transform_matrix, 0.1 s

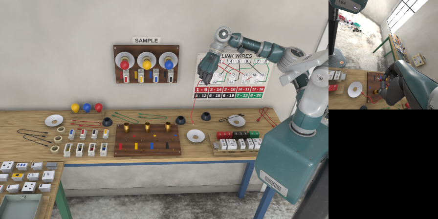R 541 -104 1188, 8 5 -100, -38 92 2, 0, tips 18 38 107, 19 52 109, 7 45 63, -10 43 56, -22 41 51. Base. Camera -174 769 1916, 59 -51 -63, -63 -77 3
matrix: -0.920 -0.384 0.082 0.541 -0.380 0.923 0.053 -0.104 -0.096 0.018 -0.995 1.188; gripper: 0.000; thumb: 0.018 0.038 0.107; index: 0.019 0.052 0.109; middle: 0.007 0.045 0.063; ring: -0.010 0.043 0.056; little: -0.022 0.041 0.051
base: 0.000 0.000 0.000

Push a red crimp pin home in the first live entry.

matrix: -0.920 -0.384 0.082 0.541 -0.380 0.923 0.054 -0.104 -0.096 0.018 -0.995 1.188; thumb: 0.023 0.064 0.088; index: 0.026 0.027 0.084
